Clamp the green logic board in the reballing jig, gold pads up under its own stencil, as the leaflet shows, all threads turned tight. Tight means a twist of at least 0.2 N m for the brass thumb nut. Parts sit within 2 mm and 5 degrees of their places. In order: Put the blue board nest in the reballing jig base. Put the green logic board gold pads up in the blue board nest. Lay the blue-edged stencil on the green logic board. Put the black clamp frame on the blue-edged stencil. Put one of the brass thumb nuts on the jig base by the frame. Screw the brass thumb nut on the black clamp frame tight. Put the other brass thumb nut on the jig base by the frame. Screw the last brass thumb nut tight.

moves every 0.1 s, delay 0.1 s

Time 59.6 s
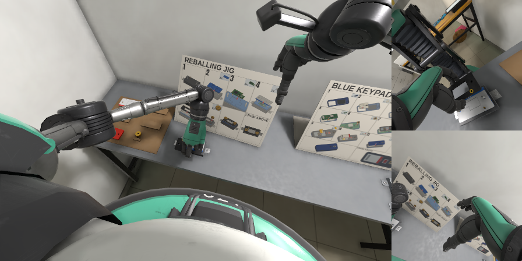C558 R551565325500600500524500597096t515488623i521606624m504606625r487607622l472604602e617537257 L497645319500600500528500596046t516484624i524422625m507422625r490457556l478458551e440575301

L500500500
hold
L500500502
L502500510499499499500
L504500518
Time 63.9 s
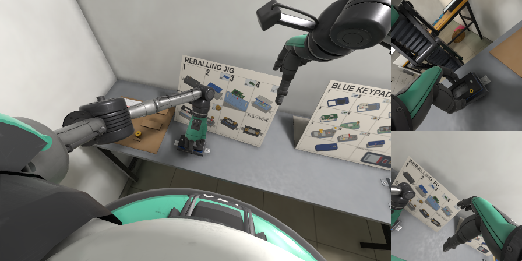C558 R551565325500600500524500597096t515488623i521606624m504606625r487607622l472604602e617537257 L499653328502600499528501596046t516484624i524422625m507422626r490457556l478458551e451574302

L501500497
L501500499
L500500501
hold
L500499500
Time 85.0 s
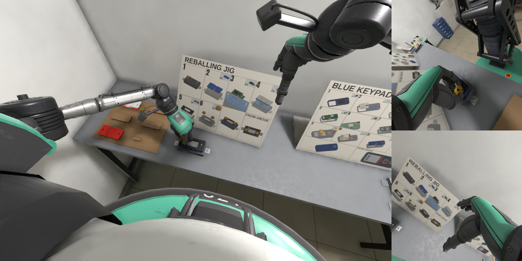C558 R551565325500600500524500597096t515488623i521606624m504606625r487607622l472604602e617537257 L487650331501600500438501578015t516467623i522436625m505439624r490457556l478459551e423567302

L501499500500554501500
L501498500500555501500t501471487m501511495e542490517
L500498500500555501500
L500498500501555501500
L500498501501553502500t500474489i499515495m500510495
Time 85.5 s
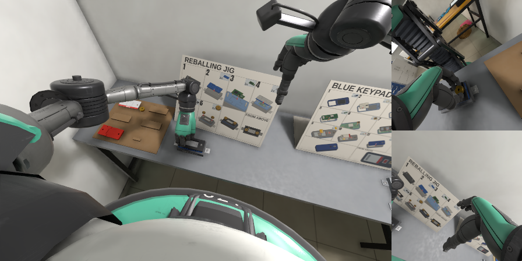C558 R551565325500600500524500597096t515488623i521606624m504606625r487607622l472604602e617537257 L488650331501600499535501594015t516467623i523436625m506438624r490457556l478459551e443564309

L500498501501544502500t499480493i499512496m500508497l500499499e513492505
L499498501500532501500t500478491i499514495m500510495
L499498501500518500500t502475490i498515495m499512495
Lt503473488i498515495m499513494
Lt504469487i497518494m499516493
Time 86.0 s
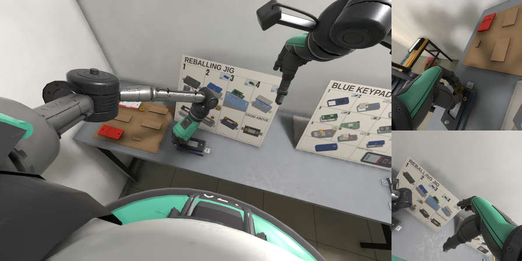C558 R551565325500600500524500597096t515488623i521606624m504606625r487607622l472604602e617537257 L488650331500600499583500556016t514468623i524436625m506437624r490457556l478458550e446562311

hold
Lt504475490i498514495m500513495
Lt501490497i500505498m500505498
L500499501501497500500t500500499i500499500m500499500
L500499501501489500500t500501500i500498500m500498500
L500499501500479499500t500501500i500498500m500498500
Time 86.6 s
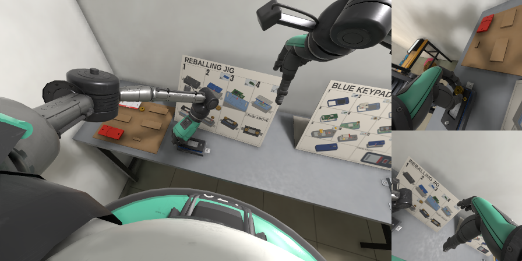C558 R551565325500600500524500597096t515488623i521606624m504606625r487607622l472604602e617537257 L488650331499600500579501561019t513470623i524435625m505435625r490457556l478458550e446562310

L500500501500465499500t500502500i500498500m500498500
L500500500500453499500t501505500i500495500m500496499r500501501l500501501
L499501500500447499500t501506500i500495500m500495499r500502503l500502503e479505495
L498501500501446499500t502505501i500495500m501496500r500504505l501502506
L499500500501446500500i500499500r500502506l501501504
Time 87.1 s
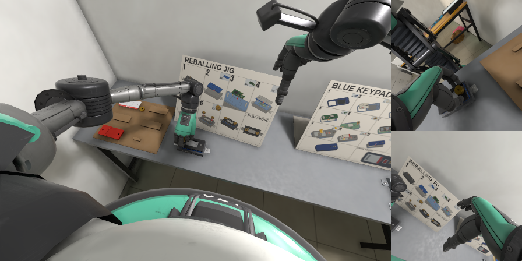C558 R551565325500600500524500597096t515488623i521606624m504606625r487607622l472604602e617537257 L488650331500600500507500600031t514475624i524429625m506429625r490459559l478460553e438565308

L499500499500446499500t501502501
L499500499500446499500l501502503e453501482
L498500499501445499500r500500502
L499500499501445499500r500500502
L499500498501446499500r500500502l500500502
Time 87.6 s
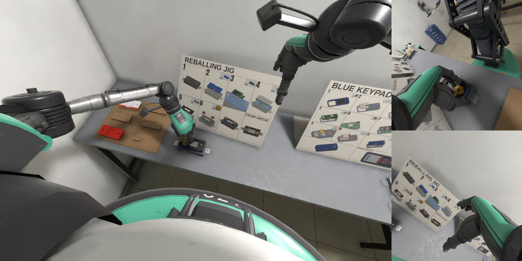C558 R551565325500600500524500597096t515488623i521606624m504606625r487607622l472604602e617537257 L487650331499600500419499558033t515478625i524429625m506429625r490460564l479462558e415566298

L500500498501449499500r500500502e462491478
L500500499501452499500
L500501499501456499500e477494481
L501500498501459499500l500499500e483506476
L502499498501461499500e489519468
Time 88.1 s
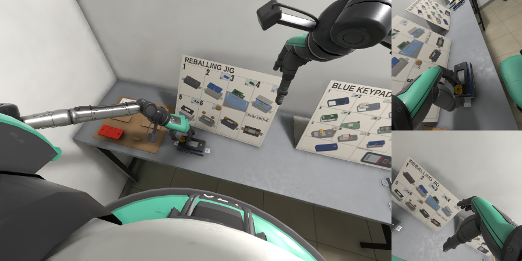C558 R551565325500600500524500597096t515488623i521606624m504606625r487607622l472604602e617537257 L487650331499600499403499476033t515478625i524429625m506429625r490460566l479461559e400564287

L502500497501459499500e496530461
L501499498502456500500
L500499500502453501500
L501499501502449500500e526541457
L501499500502446500500
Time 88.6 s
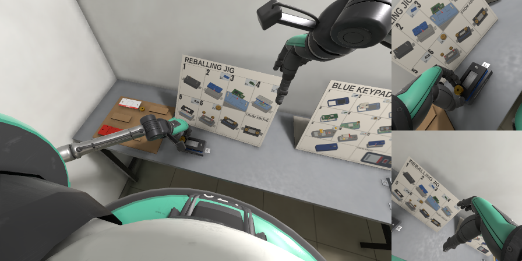C558 R551565325500600500524500597096t515488623i521606624m504606625r487607622l472604602e617537257 L487650331501600499453499412033t515478625i524429625m506429625r490460566l478461559e405582266

L501499499502445501500
L502499499502445501500
L502499499501445501500e561526484
L502499498501449501500
L502498499501460501500e544509504
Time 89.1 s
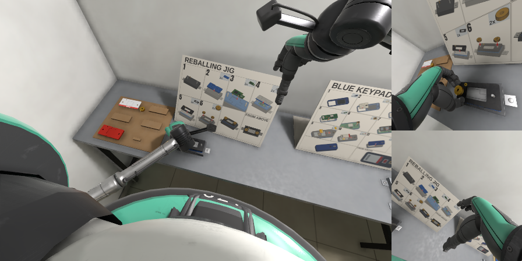C558 R551565325500600500524500597096t515488623i521606624m504606625r487607622l472604602e617537257 L487650331501600500549499413033t515478625i524429625m506429625r490460566l478461559e433598254

L502498499501473501500e525503512
L501499500500487501500
L501500500500496501500
L500499500
hold
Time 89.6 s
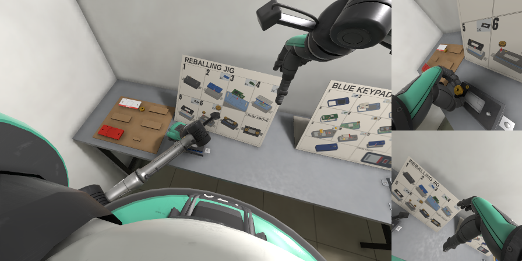C558 R551565325500600500524500597096t515488623i521606624m504606625r487607622l472604602e617537257 L488649330500600500569501428033t515478625i524429625m506429625r490460566l478461559e440599257

hold
Lt500497500i500501500m500501500
Lt500494500i500507500m500507500
Li500510500m500510500
Lt500495500i500505500m500505500
Lt500495500i500500499m500499500
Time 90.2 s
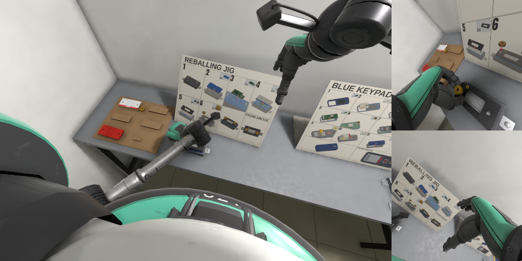C558 R551565325500600500524500597096t515488623i521606624m504606625r487607622l472604602e617537257 L488649330499600500569501428022t515472625i524435626m506435626r490460566l478461559e440598257

Lt500498500i500501500m500501500
Lt501489496i499508498m500507497r500500499
Lt503476490i498516495m499515494r500500497l500500497
L500500500500501500500t504466484i497521492m499520491l501500497
L500499500500508500500r500500497
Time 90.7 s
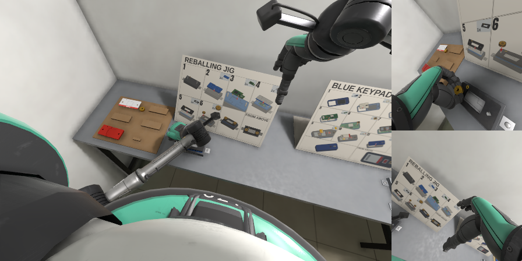C558 R551565325500600500524500597096t515488623i521606624m504606625r487607622l472604602e617537257 L488650330499600500569501427016t516468623i524437625m506437625r490460564l478461557e440598257

L499499500500518500500t503467484r500500497l501499498
L499500500499532500500t503468485i496518493l501499498
L499500500499546500500t503470487i497516494m498516493r500500497l500500498e446484506
L498500501500553500500t502473489i497514495m498514494r500500497l500500498
L498500501500555500500t502476491i498513496m499513495l500500498
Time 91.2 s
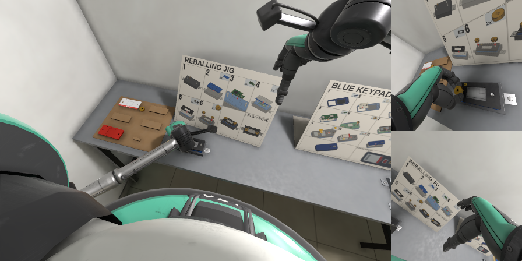C558 R551565325500600500524500597096t515488623i521606624m504606625r487607622l472604602e617537257 L488650331499600500509500400015t516468624i524439625m505437625r490460560l479460554e419592259

L498500501499555500500t501479492i497511497m500511496r500499497l500499498e448463527
L499501501499555500500t501481493i498511497m500510496l500499498
L499501501499551499500t500482494i498510497m500509496
L498501501498547499500t500483495i499509497r499499499l500499499
L498501501498543500500m500508497
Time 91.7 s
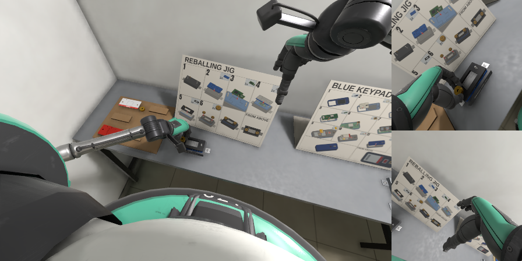C558 R551565325500600500524500597096t515488623i521606624m504606625r487607622l472604602e617537257 L488649330500600500423500436016t515469624i524439625m506437625r490459557l478459551e400573276

L498500501499540500500t501481494r499498499e499471534
L498500501499537499500m500509496
L498501502499538499500
L499500501499542500500
L499499501499545500500t501480493i498510496
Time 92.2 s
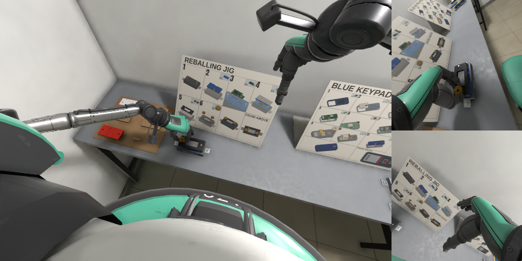C558 R551565325500600500524500597096t515488623i521606624m504606625r487607622l472604602e617537257 L487650331500600501400500504016t515469624i524438625m506437625r490457556l478458551e403565289

L500499502498549500500m499511496
L500499502499553500500t501479492i498511496
L501499501499555500500t501477491i497512496m500512495e544502528
L501499501499555500500t501476491i497513496m500513495
L501498502499555501500
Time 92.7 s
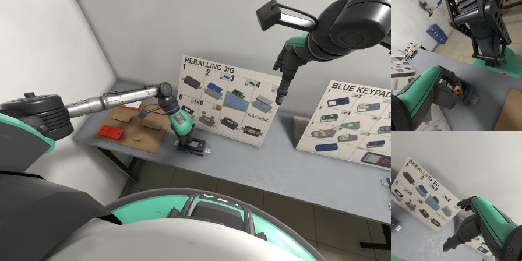C558 R551565325500600500524500597096t515488623i521606624m504606625r487607622l472604602e617537257 L487650331501600500447501585016t515468624i523438625m507437625r490457556l478458551e423567302

L502498501500555501500e547494519
L502498501500555501500t501477491
L502498501500555502500t501479492i498512496m499511495e538490513
L502498501500555502500t501480493i499511496
L502498501500553502500t500481493m500510495
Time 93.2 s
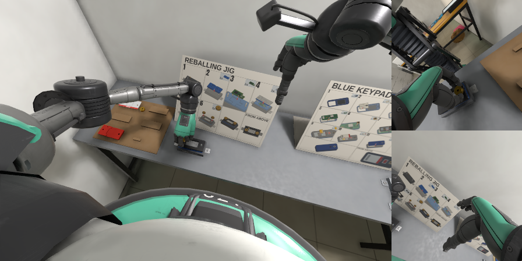C558 R551565325500600500524500597096t515488623i521606624m504606625r487607622l472604602e617537257 L487650331501600500545500589016t515469624i523438625m506437625r490457556l478458551e443564309

L502498501500544501500t500482494m500510496
L501498501500533501500i498510497
L501498501500519501500
hold
hold
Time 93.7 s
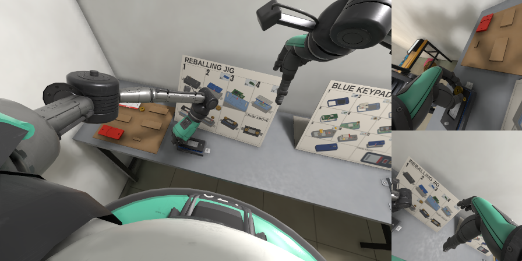C558 R551565325500600500524500597096t515488623i521606624m504606625r487607622l472604602e617537257 L488650331500600499583501556016t515469624i524438625m506437625r490457556l478458551e447562310

Lt501485495i498508497m500509496
L501498500501497500500t500494499i499503499m500503499
L501498501501489500500t500501500i500499500m500499500
L500498501500479500500t500501500m500499500e499500500
L500499500500465499500t500502500i500499500m500499500
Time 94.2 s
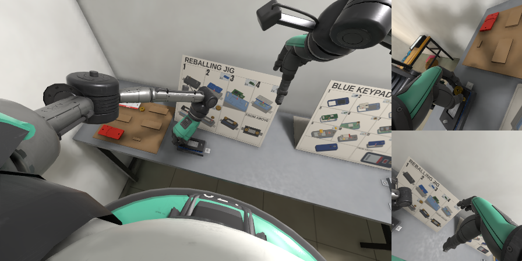C558 R551565325500600500524500597096t515488623i521606624m504606625r487607622l472604602e617537257 L488650331499600500573501569020t514470624i524436626m506434626r490457556l478458551e446563310

L500500500500453499500t500503500i500498500m500499499
L500500500500448499500t500505500i500495500m500497499r500500501l500500501
L499500500500447500500t501506500i500493499m500495499r500500503l501502503e472504493
L498500499500446500500t501505500m500496500r500501503l500501503
L498500499501446499500i500498500r500502507l501502505
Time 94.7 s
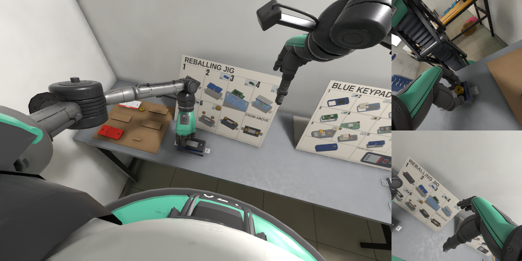C558 R551565325500600500524500597096t515488623i521606624m504606625r487607622l472604602e617537257 L488650331499600499486501599032t515476624i524429625m506429625r490458559l478460554e434566306

L498501499501447499500
L498500499501447499500r500500504l500500503e453500479
L499500499501447499500r500500502l500500502
L499500498501447499500r500500502l500500502
L499501498501449499500
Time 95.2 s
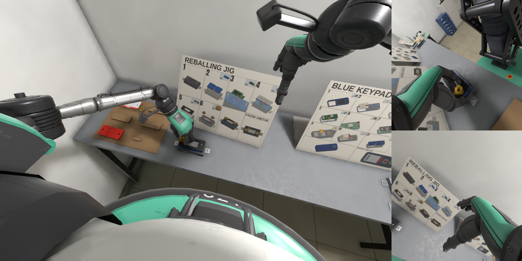C558 R551565325500600500524500597096t515488623i521606624m504606625r487607622l472604602e617537257 L487650331499600500409499541033t515477624i524429626m506429625r490459565l478460558e410566295

L499501499501452500500e469489481
L499501498501456500500
L501501498501459499500e483503478
L502500497502461499500e489520468
L501500498502460500500e496529462
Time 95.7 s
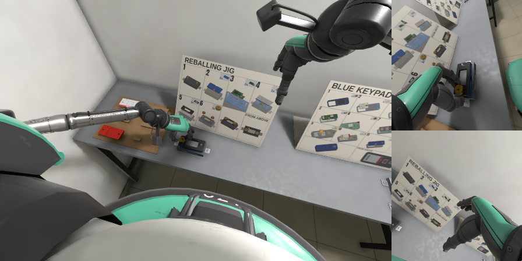C558 R551565325500600500524500597096t515488623i521606624m504606625r487607622l472604602e617537257 L487650331500600499408500461033t515477624i524429626m506429625r490460566l478461559e399567283

L501500499502458500500
L500500499502455500500
L501500499502451501500
L501499500502447501500
L501499500502445501500
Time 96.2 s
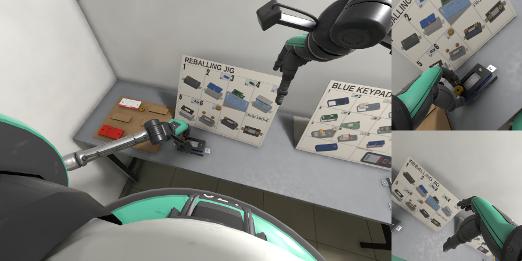C558 R551565325500600500524500597096t515488623i521606624m504606625r487607622l472604602e617537257 L487650331501600499470500405033t515477624i524429626m506429625r490460566l478461559e408585263

L501499499501446501500
L502499498501446501500
L502499498501451502500
L503499499500461502500e547511500
L502499499500474501500e528504508
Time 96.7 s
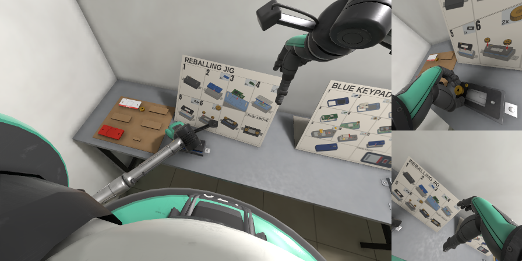C558 R551565325500600500524500597096t515488623i521606624m504606625r487607622l472604602e617537257 L487650331501600500558500418033t515477624i524429626m506429625r490460566l478461559e436598255

L501499499500488501500
hold
hold
hold
Lt500496500i500506500m500505500
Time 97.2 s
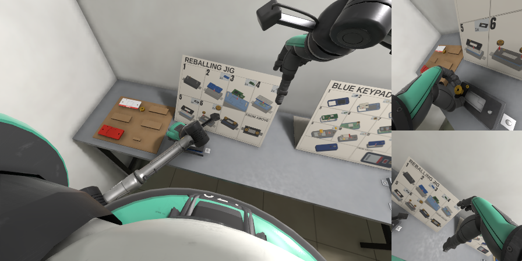C558 R551565325500600500524500597096t515488623i521606624m504606625r487607622l472604602e617537257 L488650330500600500566500425033t515477624i524429626m506429625r490460566l478461559e440599256

Lt500490500m500510500
Li500506500m500505500
Lt500496500i500506500m500505500
Lt500502500i500503499m500501499
Lt501489497i499507498m500508497r500500499
Lt503474490i497513495m500514494r500500497l501500498
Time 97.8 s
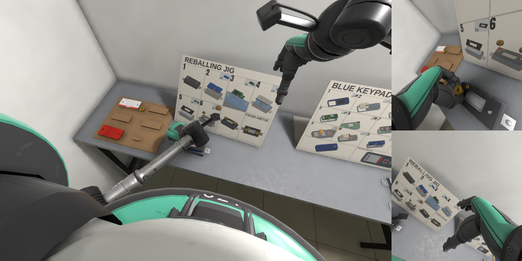C558 R551565325500600500524500597096t515488623i521606624m504606625r487607622l472604602e617537257 L488650330500600500566500425019t515470624i524436625m506436625r490460565l478461559e440599256

Lt504464483i497519493m499519491
L501499500500504500500t504466484r500500497l501499497
L500499500500513500500i497519493r500500497
L499499501500527500500t503469486i496518493m501516493l501500498
L499499502500542500500t503472488i496516494m501514494r500500497l500500498e451487505
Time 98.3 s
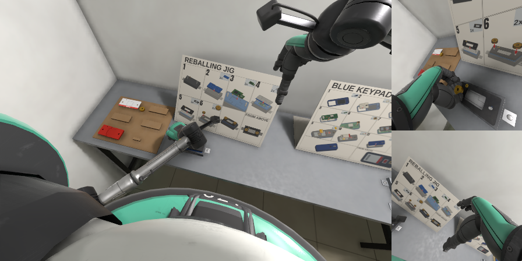C558 R551565325500600500524500597096t515488623i521606624m504606625r487607622l472604602e617537257 L488650330500600500549500413014t515467624i525438625m504439624r490459561l479460556e433597256

L499499502500551500500t502475490i496514495m501512495l500500498
L499500502500554500500t502478492i497511496m500510496r500499497l500500498e442471518
L499500502499555500500t502481494i498510497m501509497r500499497l500499498
L500500501499555500500t502483494i498509497m501507497l500499498
L500500501499553499500t502484494r500499498l500499498
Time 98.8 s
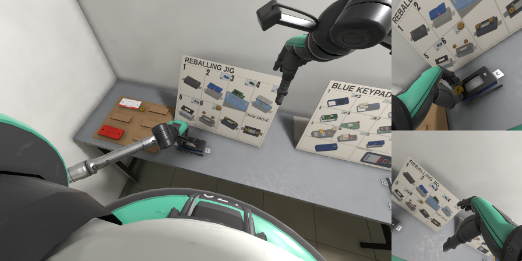C558 R551565325500600500524500597096t515488623i521606624m504606625r487607622l472604602e617537257 L488650330499600500454500411015t515469624i524438625m506438625r490459557l478459552e405582266

L499500501499548499500t502485495i498507498m500506497r500499499
L499500500499544499500t502482494i498509497m500508497
L500500500499540499500t503476491i498512496m500510496r500499499e497469537
L499500501498538500500t503474490i498513495m500512495
L499499501499537500500
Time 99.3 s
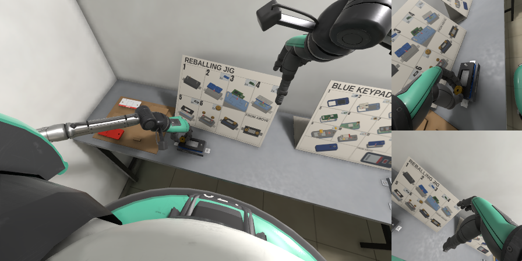C558 R551565325500600500524500597096t515488623i521606624m504606625r487607622l472604602e617537257 L487650331499600500404500472015t515468624i524437625m506438625r490458556l478459551e400565285

L500499500499540499500i497514495
L500499500499545499500
L501499500499549500500t502477491i497513496m500511496
L501499500499552500500
L501498500499554500500t502478492i497512496m500510496
